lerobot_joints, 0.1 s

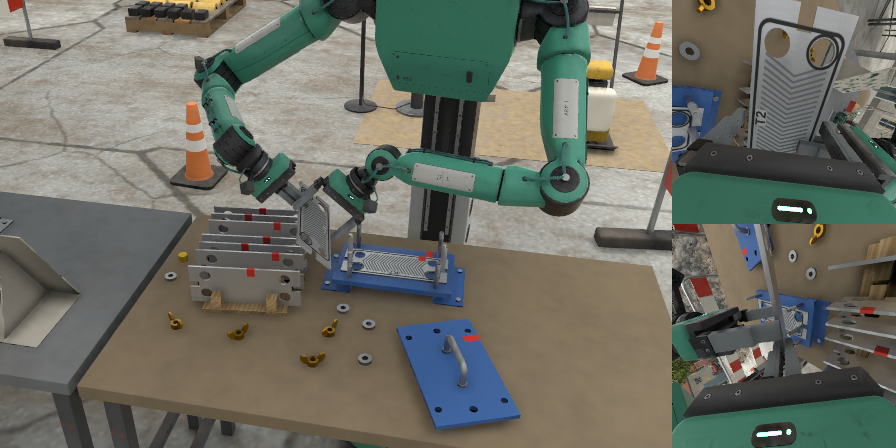R joints 21 56 -38 108 100 -78 10, 432 -236 1088, -24 66 -71, 24 -67 -71, 4. L joints 49 12 -86 103 33 -51 114, 453 -191 1066, 24 -66 -71, 27 -66 70, 110. Torso joints 910. Base. Camera 1679 280 1879, -80 -28 -53, -34 94 1
{"right_j1.pos": 20.8, "right_j2.pos": 56.0, "right_j3.pos": -37.8, "right_j4.pos": 108.2, "right_j5.pos": 99.9, "right_j6.pos": -77.8, "right_j7.pos": 10.5, "right_grip.pos": 4, "left_j1.pos": 48.5, "left_j2.pos": 12.4, "left_j3.pos": -85.9, "left_j4.pos": 102.5, "left_j5.pos": 33.4, "left_j6.pos": -51.0, "left_j7.pos": 114.3, "left_grip.pos": 100, "t1.pos": 909.7, "forward.pos": 0.0, "left.pos": 0.0, "turn_left.pos": 0.0}

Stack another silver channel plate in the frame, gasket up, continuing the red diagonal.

{"right_j1.pos": 20.8, "right_j2.pos": 56.0, "right_j3.pos": -37.7, "right_j4.pos": 108.2, "right_j5.pos": 100.0, "right_j6.pos": -77.7, "right_j7.pos": 10.3, "right_grip.pos": 0, "left_j1.pos": 48.6, "left_j2.pos": 12.4, "left_j3.pos": -85.9, "left_j4.pos": 102.6, "left_j5.pos": 33.5, "left_j6.pos": -51.1, "left_j7.pos": 114.3, "left_grip.pos": 66, "t1.pos": 909.8, "forward.pos": -0.1, "left.pos": -0.2, "turn_left.pos": 0.0}
